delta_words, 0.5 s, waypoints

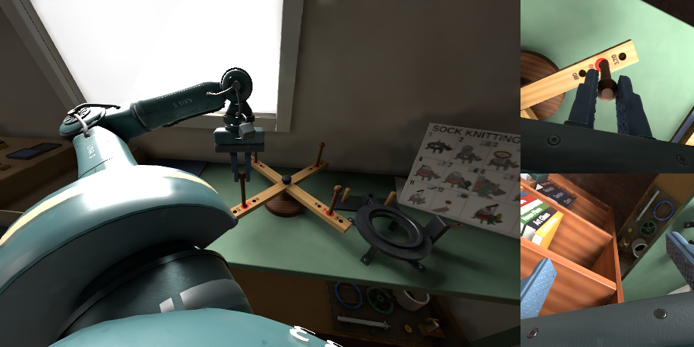R 449 74 -65, 0 100 0, -61 0 79, 110. L -47 270 357, 0 99 -17, -100 -1 -5, 19. Base. Head 52 36. Camera 479, 0 59 81, 100 0 0

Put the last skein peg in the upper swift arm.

R right 0 L right 1 down 11 away 6 tipaway 0 close 18
